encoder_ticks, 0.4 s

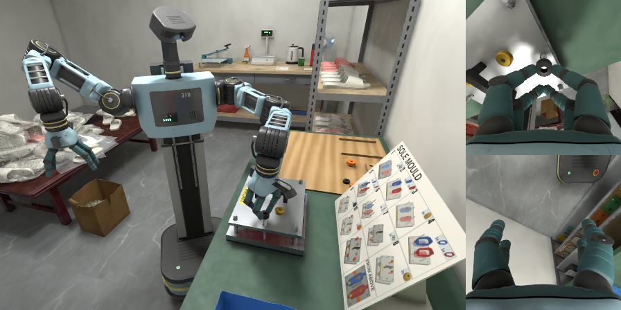R joints 25 132 -22 135 -56 71 112, 302 -361 197, 0 0 -100, 0 100 0, 112, tips 19 -66 131, 19 66 131, -19 66 131, -19 -66 131. L joints 85 23 -76 54 -94 101 -30, 586 182 128, -12 -7 -99, 50 -87 0, 19, tips 19 18 130, 19 -17 131, -19 -5 130, -19 6 130. Torso joints 683. Base. Camera 1104 -10 603, -86 20 -48, 24 97 -3
2333,3553,1802,3583,1416,2855,3318,112,19,-66,131,19,66,131,-19,66,131,-19,-66,131,3015,2315,1187,2661,975,3197,1707,19,19,18,130,19,-17,131,-19,-5,130,-19,6,130,683,0,0,2048

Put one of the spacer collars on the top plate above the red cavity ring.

2333,3553,1802,3584,1416,2855,3318,112,19,-66,131,19,66,131,-19,66,131,-19,-66,131,3008,2304,1180,2642,973,3197,1699,4,19,9,127,19,-1,124,-19,8,124,-19,-8,123,683,0,0,2048
